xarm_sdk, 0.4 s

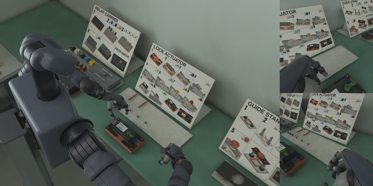R 409 -210 122, -29 51 -81, 87 50 0, 15, tips 17 26 106, 17 68 108, 6 43 74, -10 40 66, -22 39 59. L 367 79 154, -4 -53 -85, -100 10 -1, 32, tips 15 -14 124, 15 -79 126, 7 -44 74, -10 -40 65, -21 -39 59. Camera -113 -804 1388, 38 56 -73, 82 -57 -1
right.set_servo_cartesian([408.6, -210.0, 122.3, 179.7, -36.2, 119.9])
right.set_gripper_position(131)
right.move_thumb(17.2, 25.9, 106.1)
right.move_index(17.1, 67.9, 107.7)
right.move_middle(5.8, 43.4, 74.1)
right.move_ring(-9.8, 40.0, 66.0)
right.move_little(-21.7, 38.9, 59.3)
left.set_servo_cartesian([367.3, 78.6, 153.7, -179.2, -32.1, -96.0])
left.set_gripper_position(288)
left.move_thumb(15.2, -14.1, 124.1)
left.move_index(14.7, -79.2, 125.5)
left.move_middle(6.5, -43.9, 74.1)
left.move_ring(-9.6, -39.9, 65.5)
left.move_little(-21.3, -38.8, 59.5)

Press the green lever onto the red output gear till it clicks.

right.set_servo_cartesian([408.2, -210.3, 122.3, 179.7, -36.1, 119.9])
right.set_gripper_position(130)
right.move_thumb(17.7, 25.4, 106.0)
right.move_index(17.3, 67.6, 107.3)
right.move_middle(6.3, 43.5, 73.7)
right.move_ring(-9.8, 39.8, 65.9)
right.move_little(-21.3, 38.9, 58.9)
left.set_servo_cartesian([365.9, 135.8, 179.8, -179.8, -35.6, -100.1])
left.set_gripper_position(289)
left.move_thumb(15.2, -14.2, 124.1)
left.move_index(15.0, -78.5, 125.5)
left.move_middle(6.6, -43.9, 74.2)
left.move_ring(-9.6, -40.4, 66.1)
left.move_little(-21.1, -38.8, 59.8)
